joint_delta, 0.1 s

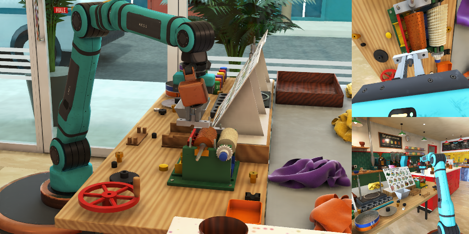R joints 43 16 78 0 86 51, 618 -521 977, -1 0 -100, 100 -7 -1, 17. Base. Camera 762 -1933 1414, -13 95 -30, 99 14 1

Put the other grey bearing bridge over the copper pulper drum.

R499537466502491498483
